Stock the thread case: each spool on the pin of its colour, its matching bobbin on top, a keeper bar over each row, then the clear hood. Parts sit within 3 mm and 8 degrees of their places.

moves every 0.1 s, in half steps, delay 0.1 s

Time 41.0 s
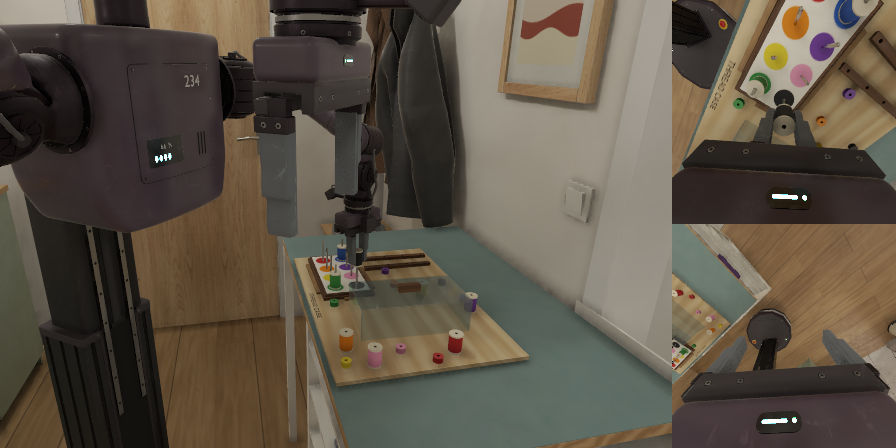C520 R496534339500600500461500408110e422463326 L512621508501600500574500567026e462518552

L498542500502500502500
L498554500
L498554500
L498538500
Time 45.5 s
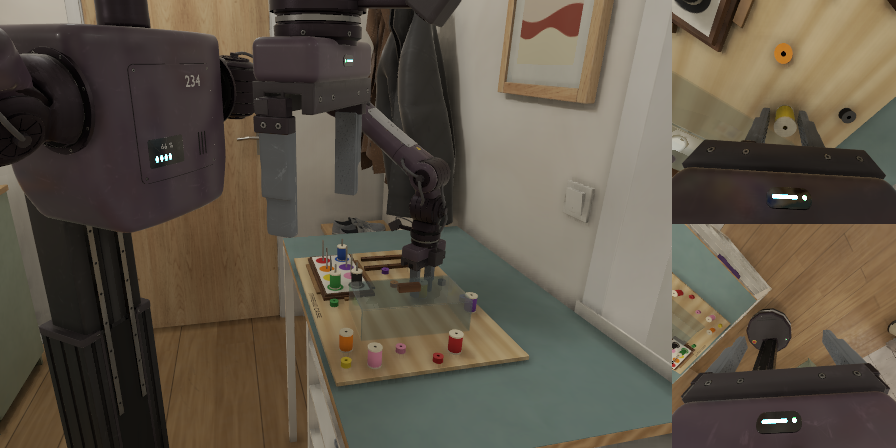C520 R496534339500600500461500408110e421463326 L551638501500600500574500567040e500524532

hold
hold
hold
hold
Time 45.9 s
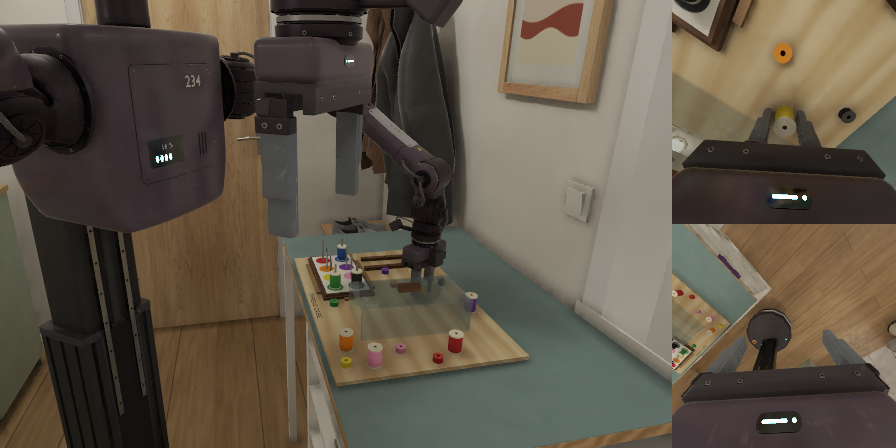C520 R496534339500600500461500408110e421463326 L551638501500600501574500567027e500524532

hold
hold
L498486500
L496470499498500500500
L486456502
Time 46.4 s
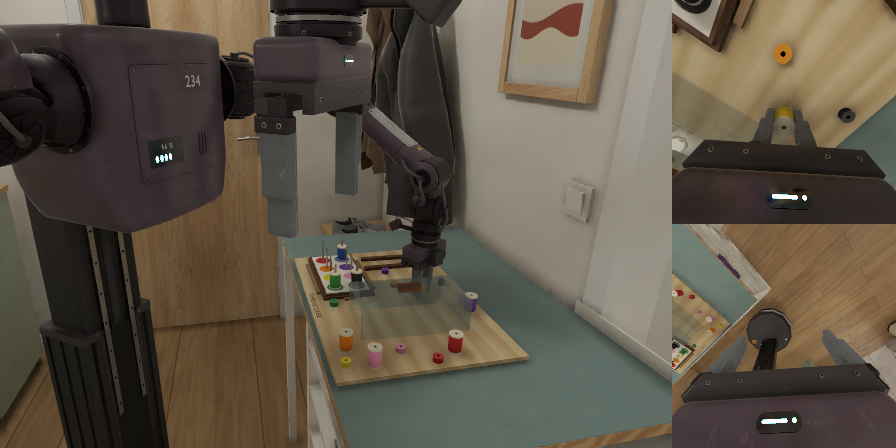C520 R496534339500600500461500408110e421463326 L551637501500600501574500567026e500523532

L472448508
L445444517
L417444525
L402454529
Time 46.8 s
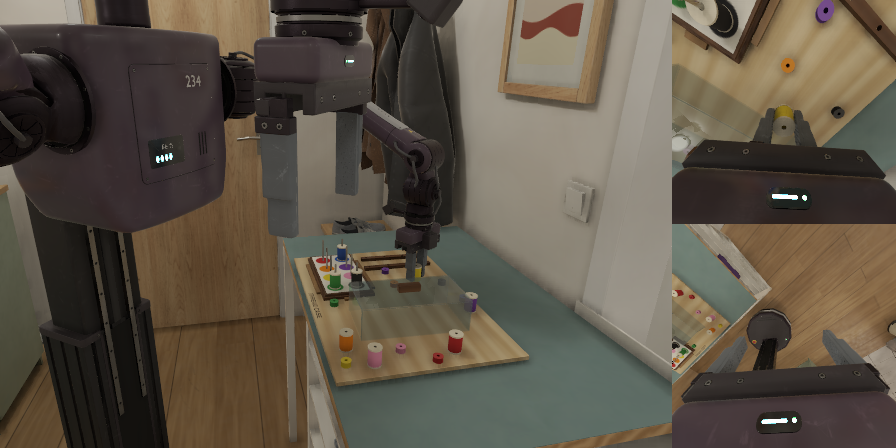C520 R496534339500600500461500408110e421463326 L545627503500600500574500567026e491520540

L396462530
L396466530
L398470530e396500528
L398482530e395500522
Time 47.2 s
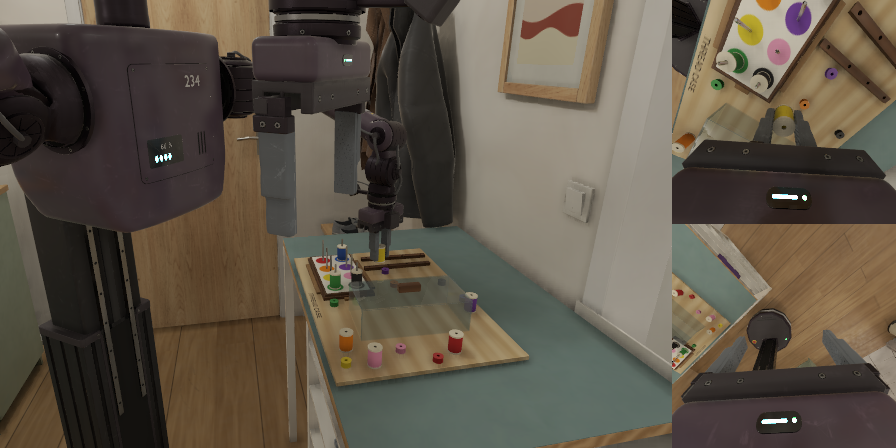C520 R495534340500600500461500408110e421463326 L520617511501600500574500567026e462519552

L400494528e397496512
L413500526e410492506
L430502521e429490499
L455502513
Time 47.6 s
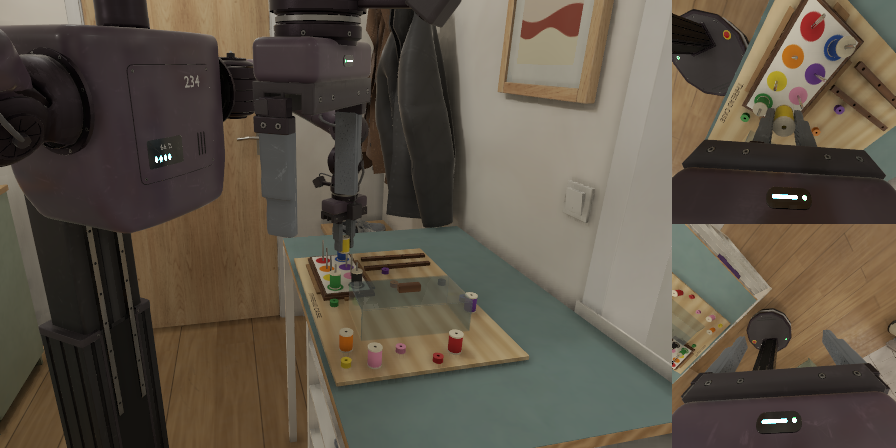C520 R495534340500600500461500408110e422463326 L500616517500600500574500567026e441517554

L479500505
L492500501
hold
hold
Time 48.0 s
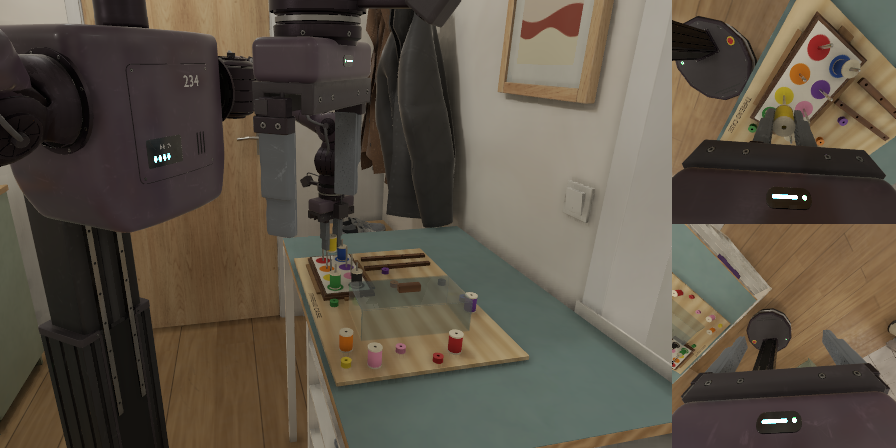C520 R496534339500600500461500408110e422463326 L496616518500600500574500567026e438516553

hold
L496506499
L498518500
L498522500
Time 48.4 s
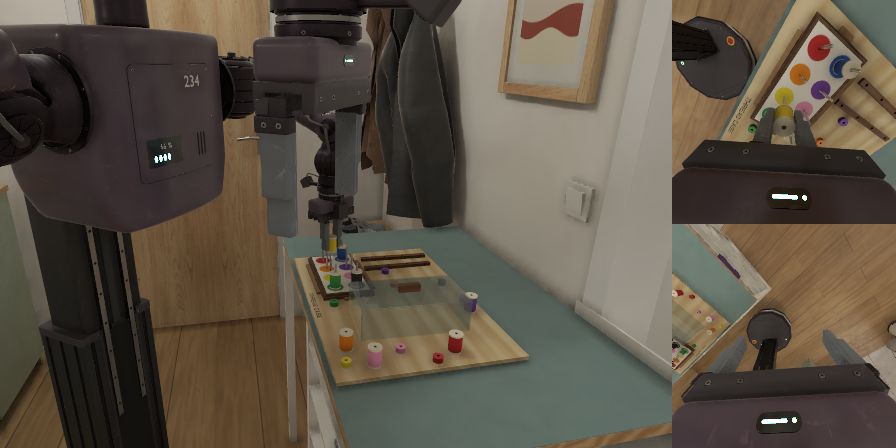C520 R495534339500600500461500408110e422463326 L496617518500600500574500567026e439516553

L498520500
L498510500
hold
hold
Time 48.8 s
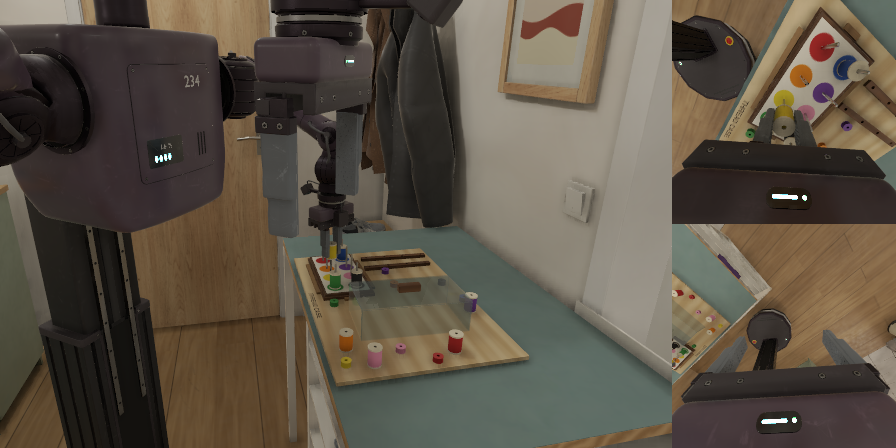C520 R496534340500600500461500408110e422463326 L496621518500600500574500567026e441516554

L496520499
L498542500e526508502
Re504500503 L500554500e534512501
L498554500e536508502
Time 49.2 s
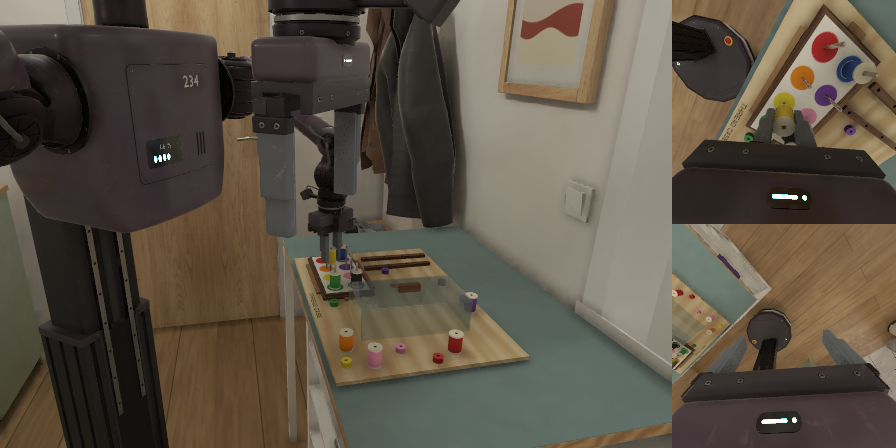C520 R496534339500600500461500408110e422464326 L496627518500600500574500567026e446518554

L498538500e533500499
L496516499500500498513e522496502
Re504502499 L496504497e512498500
L496500497
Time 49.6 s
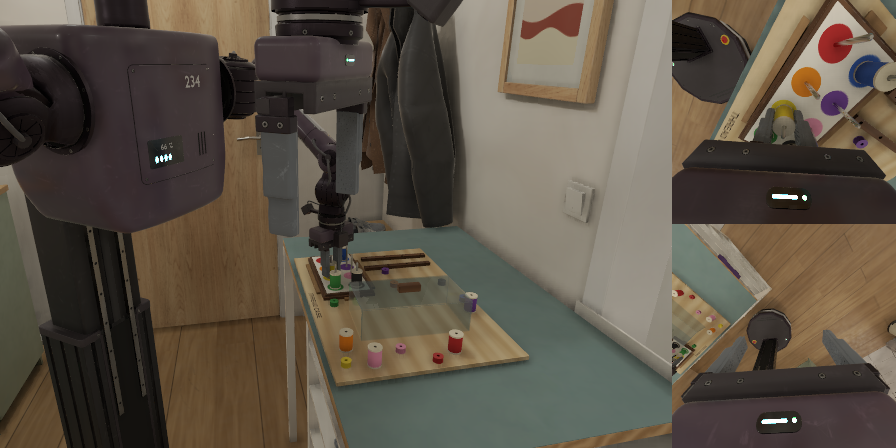C520 R496534340500600500461500408110e422464326 L496635518500600500574500567026e450517554

L498500500500500500500
hold
hold
hold
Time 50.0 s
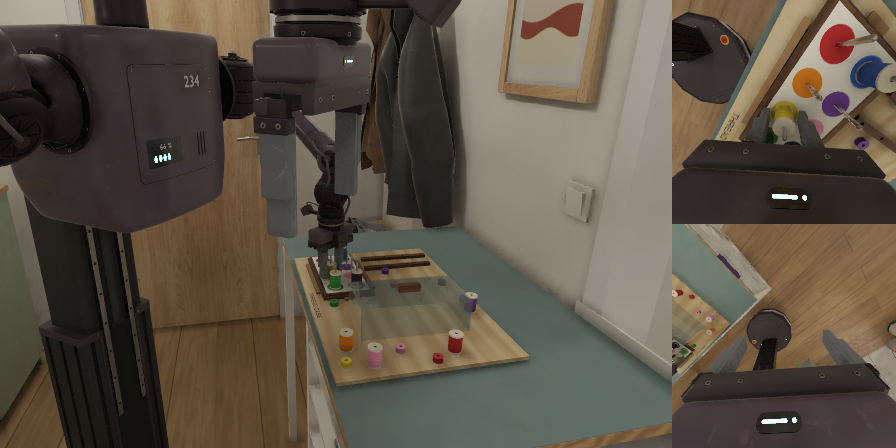C520 R496534340500600500461500408110e422464326 L496635518500600500574500567039e450517554

hold
L498472500
L498446500
L496432499
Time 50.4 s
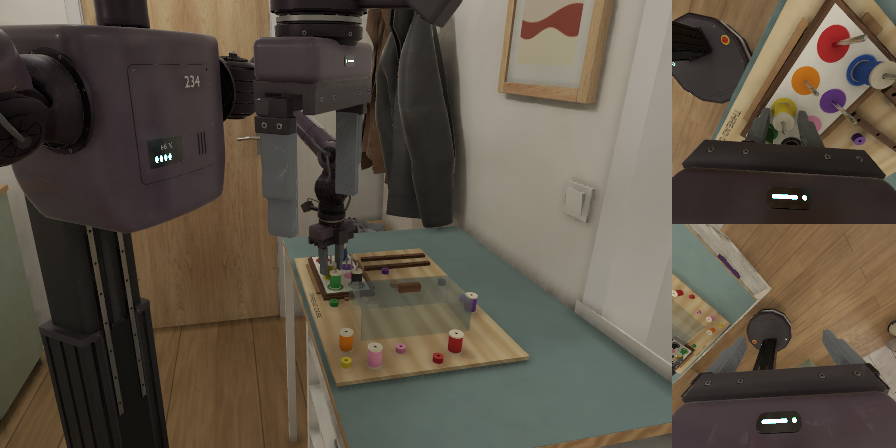C520 R496534340500600500461500408110e422464326 L496629518500600500574500567039e446516554

L496428497e464498500
L498444488500502500500
L502464474500504500500
L506484448502510500500
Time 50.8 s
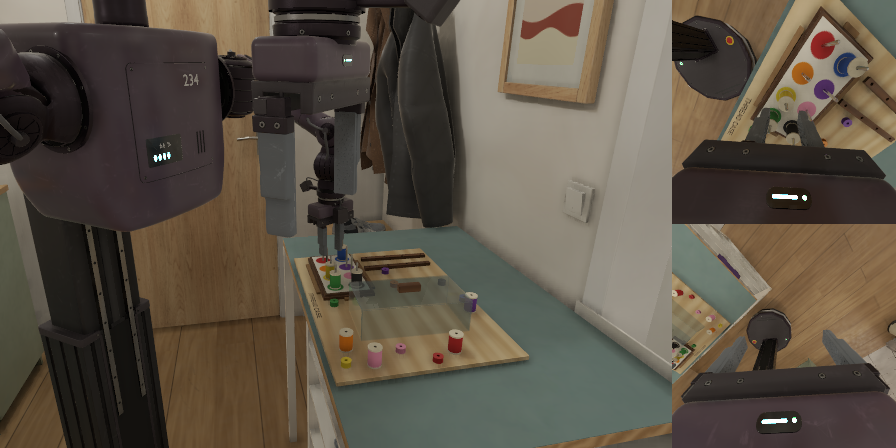C520 R495534339500600500461500408110e422463326 L496617516500600500575500566039e441516554

L509500420500514500500
L509508404500516500500
L510510400500516500500
L506510398500518500500
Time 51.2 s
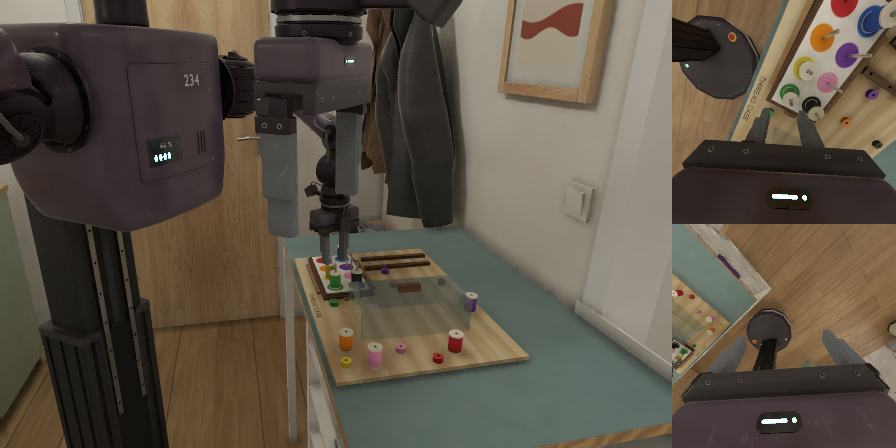C520 R496534339500600500461500408110e422463326 L499619496500600500582500557039e463518552

L506506398500518500500
L508502398500518500500
L510500398500518500500
L508496400500516500500e615508417
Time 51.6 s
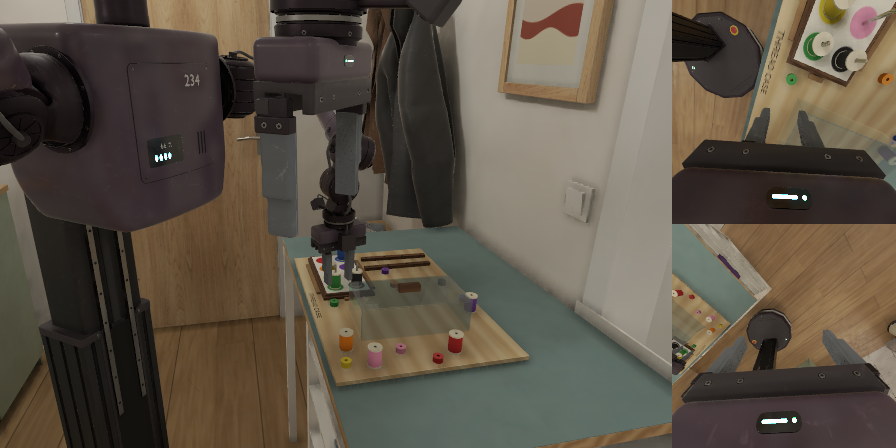C520 R496534339500600500461500408110e422463326 L501620473500600501590500545039e491521540

L508494400498516500500e600502409
L509492404498516500500
L508492410500516500500
L505496430500512500500
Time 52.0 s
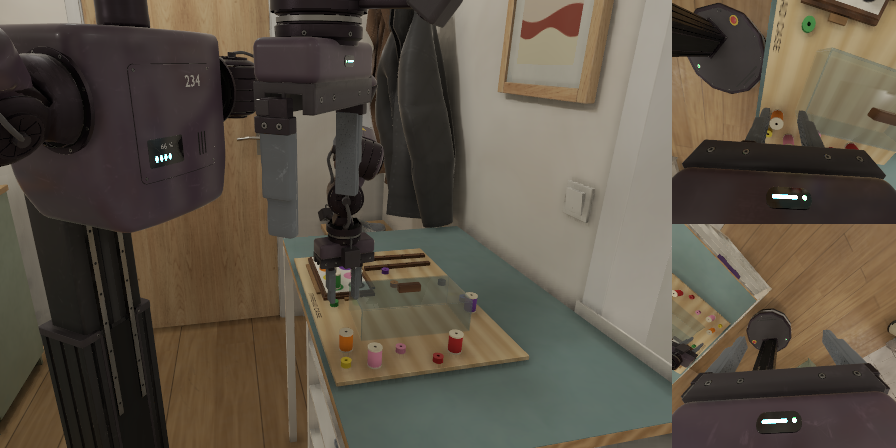C520 R496534339500600500461500408110e422463326 L503619455500600500594500535039e507521525

L502506452500508500500
L500526476
L499540492498502500500
L498536502
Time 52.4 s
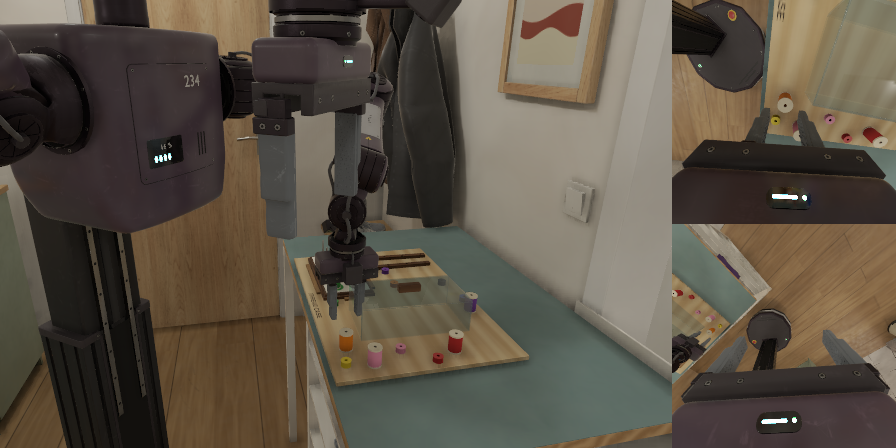C520 R496534339500600500461500408110e421463326 L504623445500600501595500530039e514524512

L498522502
L500508500
L498502500
hold
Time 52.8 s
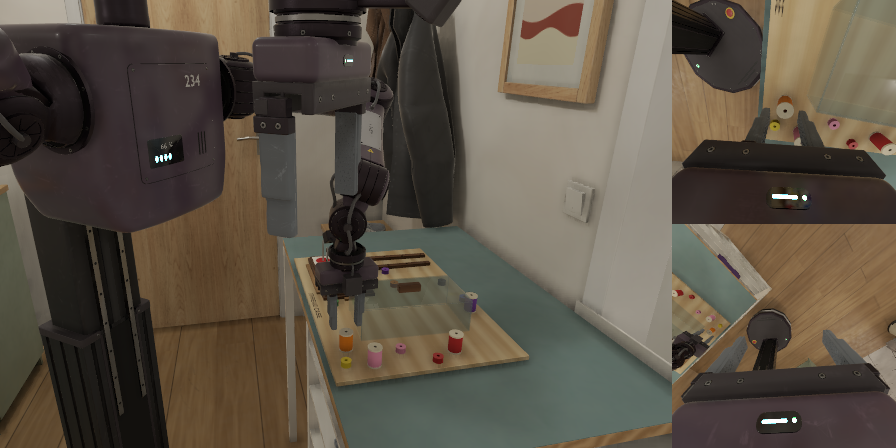C520 R496534339500600500461500408110e421463326 L504627445500600500596500529039e514527511

hold
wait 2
L500498502
hold
hold
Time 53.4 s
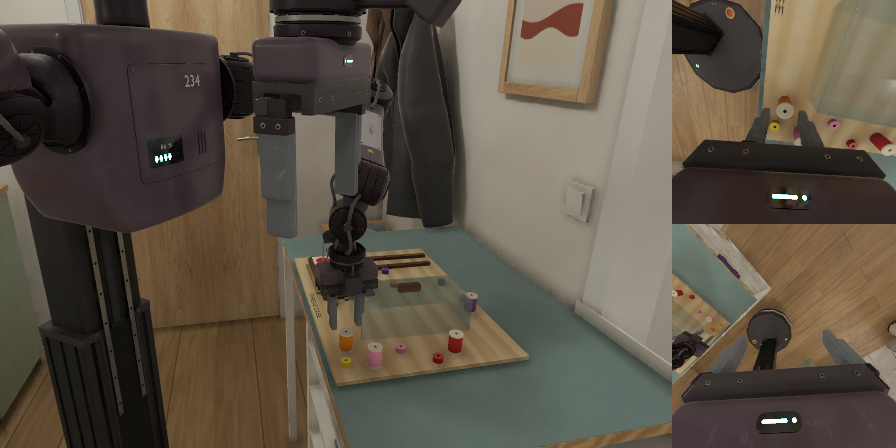C520 R496534339500600500461500408110e421463326 L504627445500600500596500529039e514526511

hold
L498510502
L500526502
L500542502e505514485
L498550500
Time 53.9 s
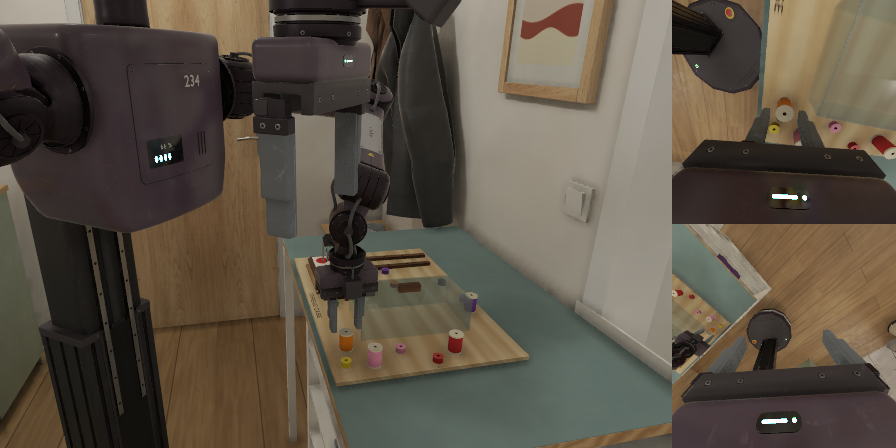C520 R496534339500600500461500408110e421464326 L504631446500600500596500529039e515528510

L498538500
L498520502
hold
L498500500
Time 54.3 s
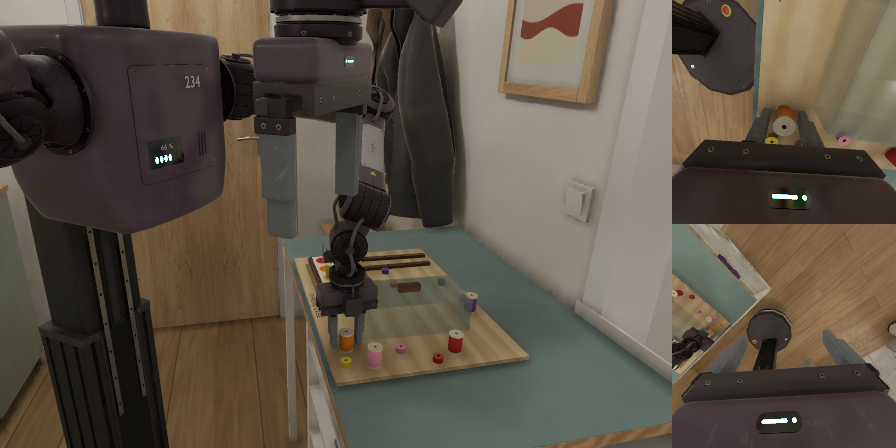C520 R496534339500600500461500408110e421464326 L504638446500600500596500529039e515531509

hold
L498498500500500500460
hold
L498500500
hold
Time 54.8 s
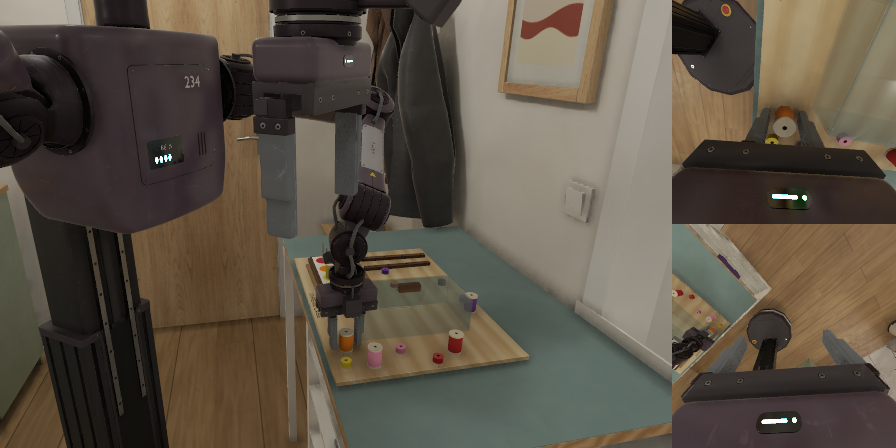C520 R496534339500600500461500408110e421464326 L504638445500600500596500529039e515531509

hold
hold
hold
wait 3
L500474502
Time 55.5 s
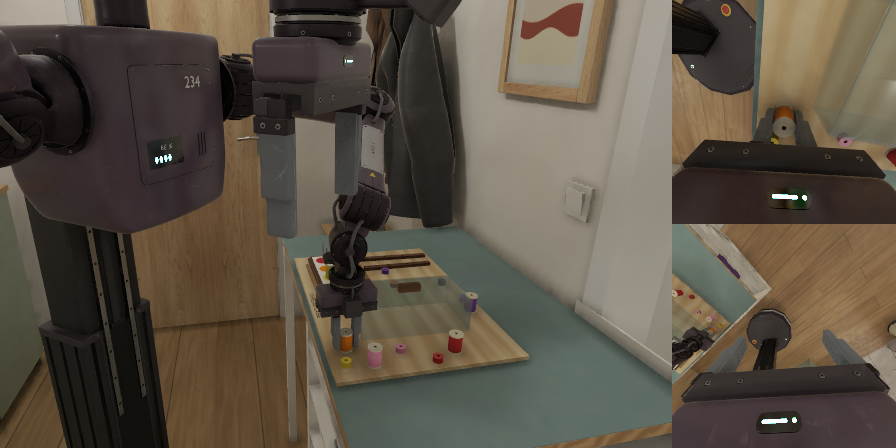C520 R496534339500600500461500408110e421464326 L504638445500600500596500529027e515531509

L500446502
L498428502
L495422507
L493430531
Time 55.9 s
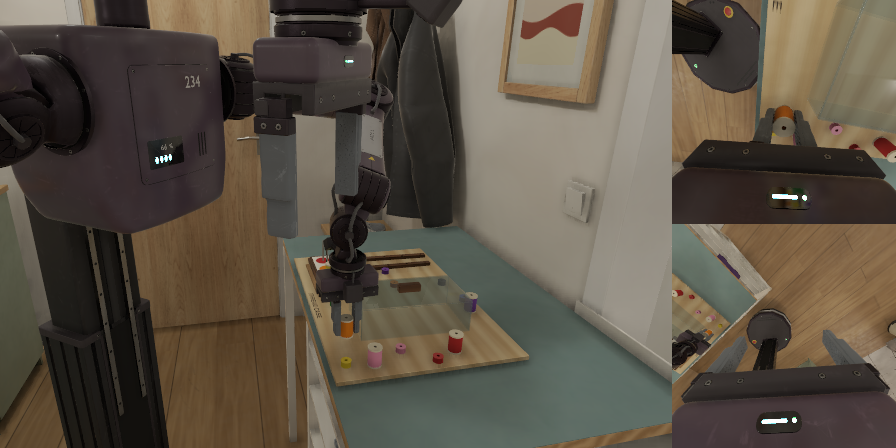C520 R496534339500600500461500408110e421464326 L504626446500600500596500529027e514525513

L491444557e466466561
L487466581
L486484599
L485496607
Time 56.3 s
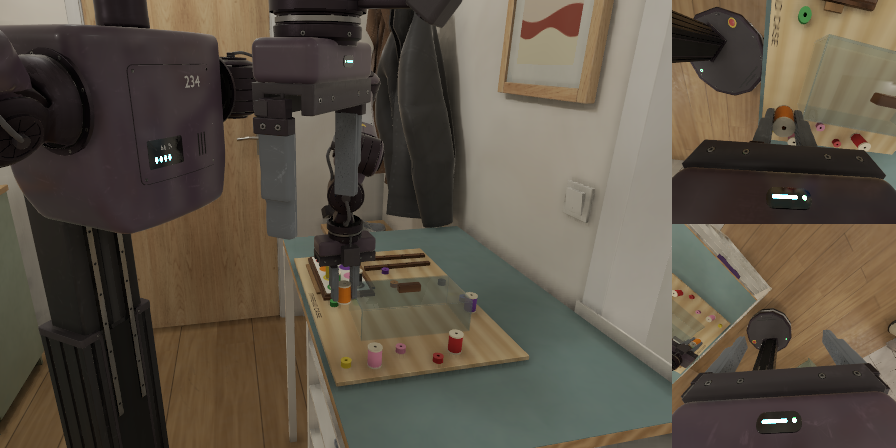C520 R496534339500600500461500408110e421464326 L502616460500600500596500529027e501520532

L483502605
L481504604
L483502603
L485498603
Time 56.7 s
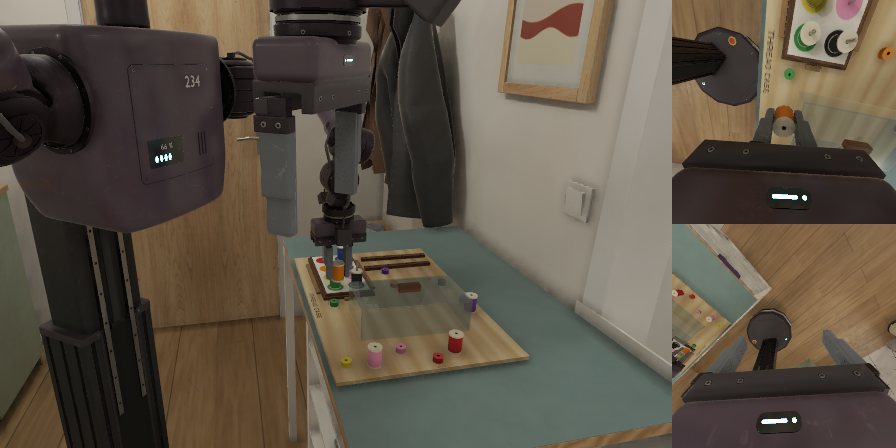C520 R496534340500600500461500408110e422464326 L499616484500600500596500529027e473519549

L485496603e369498532
L483498603e378498517
L483498603
L483498605
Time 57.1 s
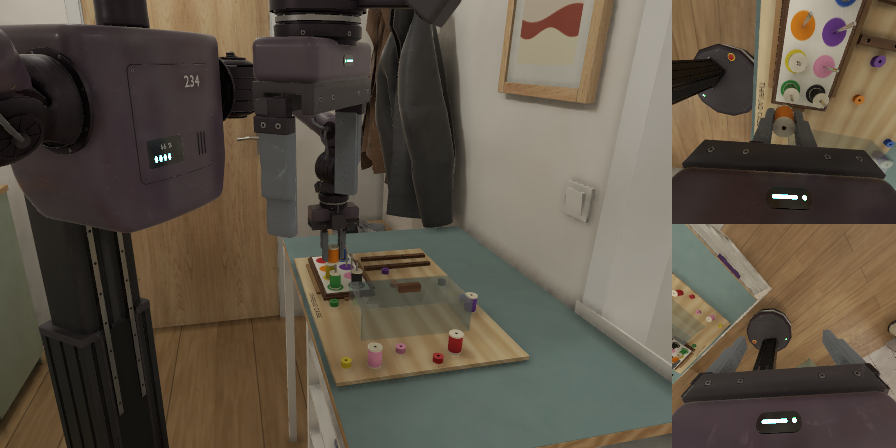C520 R496534340500600500461500408110e422464326 L496616506500600500596500529027e445518554

L484498599
L486498585e445490491
L489498569e461498494
L493498543
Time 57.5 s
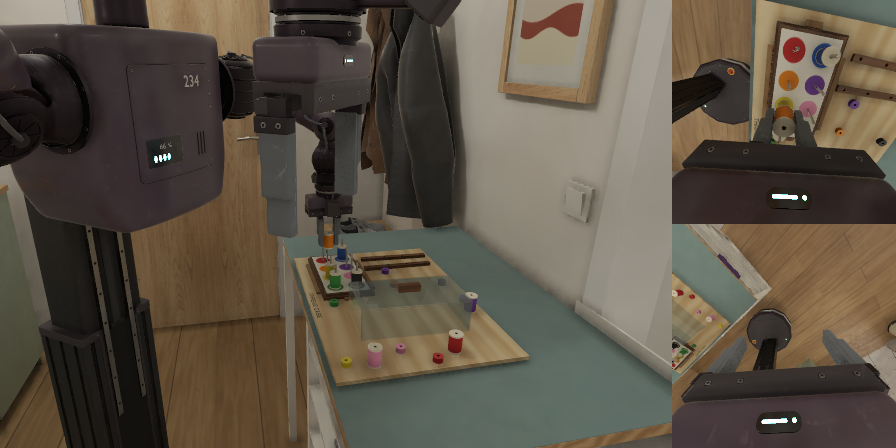C520 R496534340500600500461500408110e422463326 L493616527500600500596500529027e431515552

L495500519
L495500505
hold
hold
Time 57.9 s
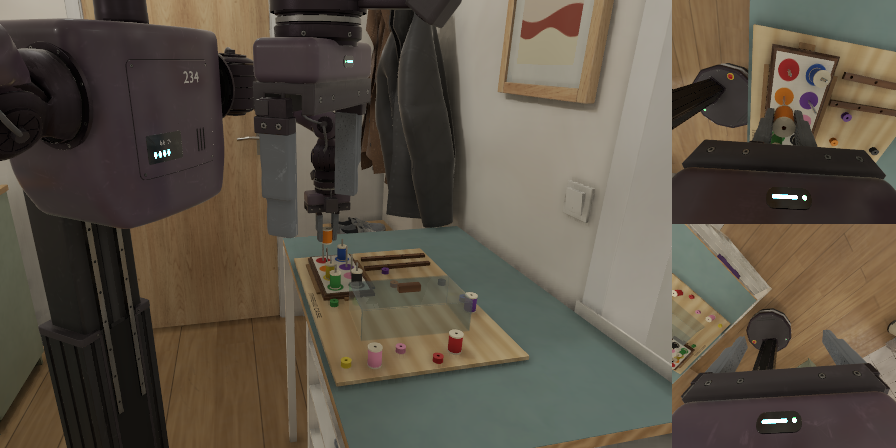C520 R496534339500600500461500408110e422463325 L493616532500600500596500529027e430515552

hold
hold
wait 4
L496508499
L496518499
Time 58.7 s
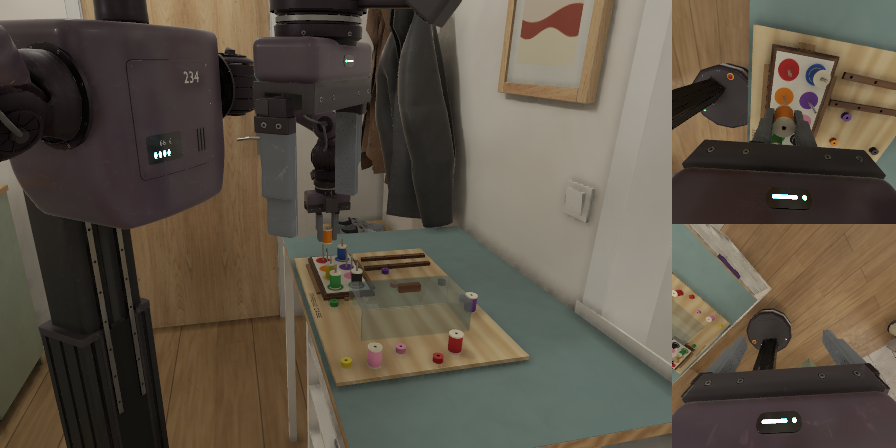C520 R496534339500600500461500408110e422463325 L493616532500600500596500529027e430515552

L498522500
L498520500
L498510500
hold
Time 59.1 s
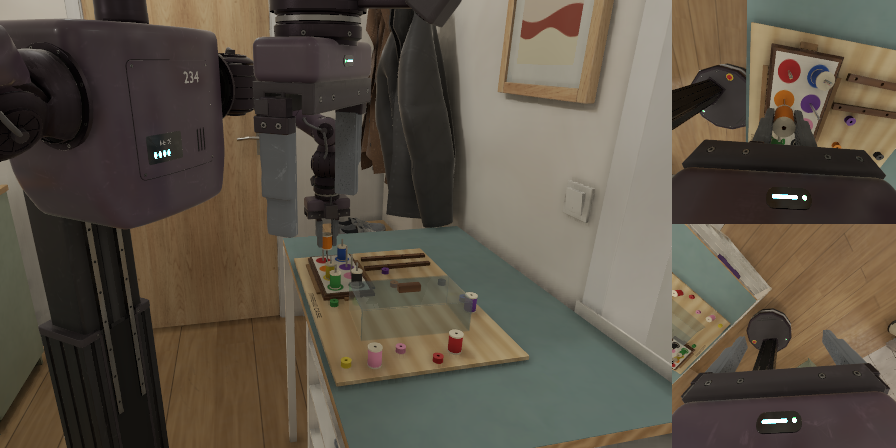C520 R496534340500600500461500408110e422463325 L493621532500600500596500529027e432515552

hold
L498518498
Re500500500 L498542498e520514503
L498554500
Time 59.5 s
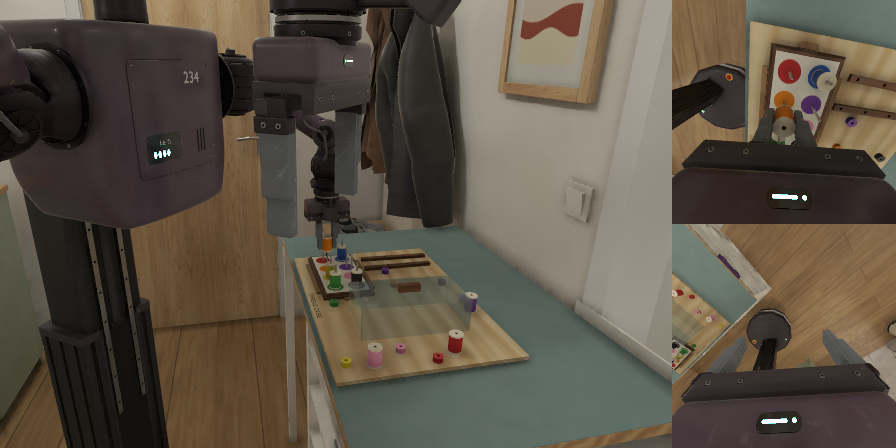C520 R495534339500600500461500408110e422463325 L493624532500600500596500529027e434517553

L498554500
L498538500
L498516500500500498513
L496504499
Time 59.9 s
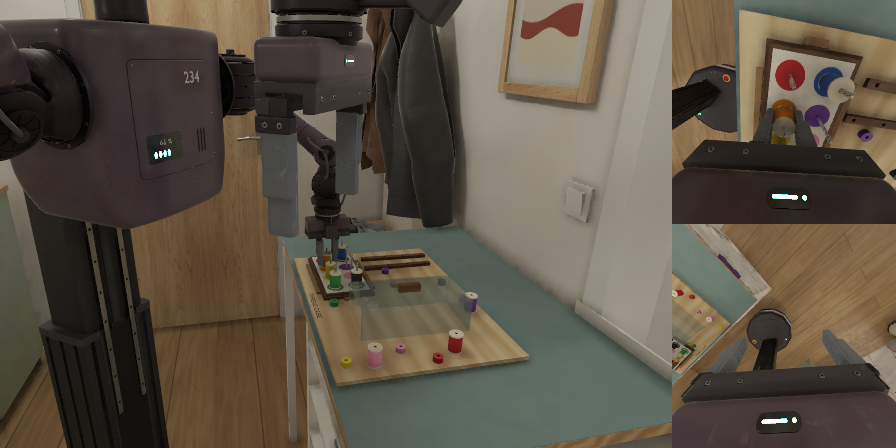C520 R496534340500600500461500408110e422463325 L493634532500600500596500529027e439518553

hold
hold
hold
hold
